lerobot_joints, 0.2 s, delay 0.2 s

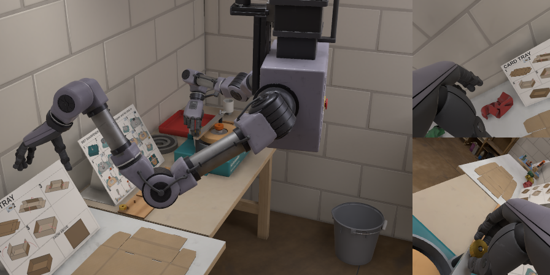R joints 41 41 39 62 -106 -116, 449 -561 188, 0 0 -100, 1 100 0, 25, tips 15 25 124, 22 66 125, 5 65 125, -11 40 66, -27 38 59. L joints 54 27 96 28 -112 3, 593 425 527, 0 0 -100, -100 0 0, 96, tips 15 12 123, 26 -105 124, 5 -106 125, -16 -106 122, -40 -102 103. Torso joints 663. Base. Camera -112 1562 1202, 22 -88 -43, -97 -23 -1
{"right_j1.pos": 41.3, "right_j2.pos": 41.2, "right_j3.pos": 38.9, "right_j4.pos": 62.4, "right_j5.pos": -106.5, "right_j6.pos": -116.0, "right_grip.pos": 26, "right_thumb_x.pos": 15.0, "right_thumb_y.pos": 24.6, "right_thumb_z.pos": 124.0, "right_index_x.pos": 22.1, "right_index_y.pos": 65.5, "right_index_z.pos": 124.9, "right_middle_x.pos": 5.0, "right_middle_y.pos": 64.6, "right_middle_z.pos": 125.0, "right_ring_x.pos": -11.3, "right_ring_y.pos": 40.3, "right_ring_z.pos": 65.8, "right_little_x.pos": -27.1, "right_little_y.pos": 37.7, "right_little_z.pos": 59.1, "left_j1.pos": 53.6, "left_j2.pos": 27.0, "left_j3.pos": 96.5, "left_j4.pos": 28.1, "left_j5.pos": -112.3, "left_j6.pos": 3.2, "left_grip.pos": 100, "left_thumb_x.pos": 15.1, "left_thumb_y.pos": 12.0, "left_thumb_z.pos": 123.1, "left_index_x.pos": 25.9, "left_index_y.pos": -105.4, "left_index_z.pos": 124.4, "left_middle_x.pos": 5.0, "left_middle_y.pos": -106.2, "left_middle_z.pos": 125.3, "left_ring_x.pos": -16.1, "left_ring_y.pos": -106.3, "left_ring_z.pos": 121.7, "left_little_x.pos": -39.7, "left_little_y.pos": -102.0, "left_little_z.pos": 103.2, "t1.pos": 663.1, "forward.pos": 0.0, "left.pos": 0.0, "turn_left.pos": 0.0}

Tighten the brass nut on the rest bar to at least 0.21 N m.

{"right_j1.pos": 35.2, "right_j2.pos": 43.5, "right_j3.pos": 46.8, "right_j4.pos": 69.4, "right_j5.pos": -102.9, "right_j6.pos": -106.4, "right_grip.pos": 8, "right_thumb_x.pos": 17.1, "right_thumb_y.pos": 48.2, "right_thumb_z.pos": 116.9, "right_index_x.pos": 21.1, "right_index_y.pos": 56.2, "right_index_z.pos": 122.0, "right_middle_x.pos": 5.0, "right_middle_y.pos": 53.3, "right_middle_z.pos": 120.2, "right_ring_x.pos": -11.4, "right_ring_y.pos": 40.3, "right_ring_z.pos": 60.8, "right_little_x.pos": -27.1, "right_little_y.pos": 37.7, "right_little_z.pos": 55.8, "left_j1.pos": 53.6, "left_j2.pos": 27.1, "left_j3.pos": 96.5, "left_j4.pos": 28.1, "left_j5.pos": -112.4, "left_j6.pos": 3.2, "left_grip.pos": 100, "left_thumb_x.pos": 15.0, "left_thumb_y.pos": 12.0, "left_thumb_z.pos": 123.1, "left_index_x.pos": 25.9, "left_index_y.pos": -105.4, "left_index_z.pos": 124.4, "left_middle_x.pos": 5.0, "left_middle_y.pos": -106.2, "left_middle_z.pos": 125.3, "left_ring_x.pos": -16.1, "left_ring_y.pos": -106.3, "left_ring_z.pos": 121.7, "left_little_x.pos": -39.7, "left_little_y.pos": -102.0, "left_little_z.pos": 103.2, "t1.pos": 663.1, "forward.pos": 0.0, "left.pos": 0.1, "turn_left.pos": 0.0}
